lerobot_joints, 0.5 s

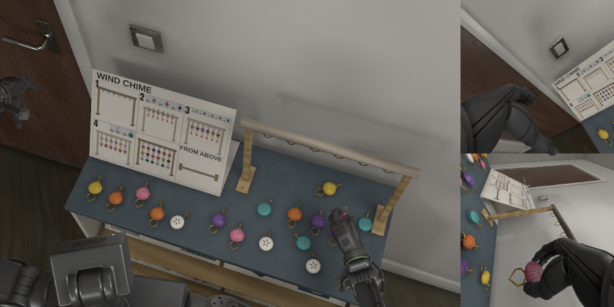R joints 46 102 -92 106 62 37 -20, 431 -469 933, 78 -10 -62, 50 69 52, 33, tips 12 16 104, 20 61 105, 5 61 105, -9 36 47, -18 35 43. L joints -10 124 33 107 108 -66 36, 478 308 1237, 0 0 -100, -100 0 0, 81, tips 13 10 103, 18 -89 104, 3 -90 105, -11 -90 102, -24 -88 86. Torso joints 722. Base. Camera -169 -264 2455, 44 7 -90, 15 -99 0
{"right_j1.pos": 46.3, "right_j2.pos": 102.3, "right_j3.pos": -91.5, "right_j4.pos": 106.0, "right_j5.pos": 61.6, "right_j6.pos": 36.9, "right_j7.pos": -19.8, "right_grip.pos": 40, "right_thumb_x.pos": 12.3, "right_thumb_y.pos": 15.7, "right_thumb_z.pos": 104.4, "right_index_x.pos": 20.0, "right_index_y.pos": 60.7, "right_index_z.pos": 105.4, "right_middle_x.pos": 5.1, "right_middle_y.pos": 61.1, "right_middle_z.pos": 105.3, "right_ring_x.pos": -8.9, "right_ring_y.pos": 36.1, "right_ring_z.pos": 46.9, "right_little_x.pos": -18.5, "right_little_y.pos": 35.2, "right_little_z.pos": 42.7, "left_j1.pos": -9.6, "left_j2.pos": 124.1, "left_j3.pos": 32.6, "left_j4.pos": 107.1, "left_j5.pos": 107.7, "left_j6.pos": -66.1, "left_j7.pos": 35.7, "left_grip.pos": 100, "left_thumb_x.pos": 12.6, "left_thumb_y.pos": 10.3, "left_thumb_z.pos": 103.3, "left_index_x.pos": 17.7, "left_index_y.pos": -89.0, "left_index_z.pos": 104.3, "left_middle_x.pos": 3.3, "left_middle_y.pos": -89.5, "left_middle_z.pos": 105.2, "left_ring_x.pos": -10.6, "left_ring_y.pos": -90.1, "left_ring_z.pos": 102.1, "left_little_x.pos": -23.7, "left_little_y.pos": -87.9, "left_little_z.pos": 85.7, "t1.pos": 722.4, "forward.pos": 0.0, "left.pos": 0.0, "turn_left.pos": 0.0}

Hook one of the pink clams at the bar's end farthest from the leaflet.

{"right_j1.pos": 50.1, "right_j2.pos": 98.6, "right_j3.pos": -93.1, "right_j4.pos": 92.9, "right_j5.pos": 64.8, "right_j6.pos": 59.0, "right_j7.pos": -25.4, "right_grip.pos": 22, "right_thumb_x.pos": 13.3, "right_thumb_y.pos": 31.3, "right_thumb_z.pos": 101.4, "right_index_x.pos": 19.2, "right_index_y.pos": 53.7, "right_index_z.pos": 104.1, "right_middle_x.pos": 4.9, "right_middle_y.pos": 53.2, "right_middle_z.pos": 103.1, "right_ring_x.pos": -9.1, "right_ring_y.pos": 36.3, "right_ring_z.pos": 46.6, "right_little_x.pos": -18.1, "right_little_y.pos": 35.1, "right_little_z.pos": 42.6, "left_j1.pos": -9.6, "left_j2.pos": 124.1, "left_j3.pos": 32.6, "left_j4.pos": 107.1, "left_j5.pos": 107.7, "left_j6.pos": -66.1, "left_j7.pos": 35.7, "left_grip.pos": 100, "left_thumb_x.pos": 12.6, "left_thumb_y.pos": 10.3, "left_thumb_z.pos": 103.3, "left_index_x.pos": 17.7, "left_index_y.pos": -89.0, "left_index_z.pos": 104.3, "left_middle_x.pos": 3.3, "left_middle_y.pos": -89.5, "left_middle_z.pos": 105.2, "left_ring_x.pos": -10.6, "left_ring_y.pos": -90.1, "left_ring_z.pos": 102.1, "left_little_x.pos": -23.7, "left_little_y.pos": -87.9, "left_little_z.pos": 85.7, "t1.pos": 722.4, "forward.pos": -0.1, "left.pos": 0.0, "turn_left.pos": 0.0}
